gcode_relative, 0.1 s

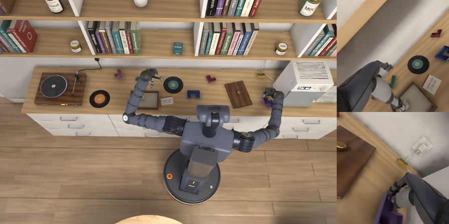R 663 -438 41, 0 0 -100, 97 26 0, 0, tips 14 39 124, 23 52 126, 6 54 125, -10 40 63, -21 39 57. L 435 447 305, 0 0 -100, -100 0 0, 96, tips 15 12 123, 24 -105 124, 6 -106 125, -10 -40 66, -21 -39 60. Base. Camera -487 112 1829, 41 10 -91, 24 -97 0

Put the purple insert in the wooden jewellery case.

T1 G91 G1 X0.1 Y0.1 Z14.4 A0.0 B0.0 C0.0 S0.4
T1 M100 (ring) 0.0 -0.1 -1.4
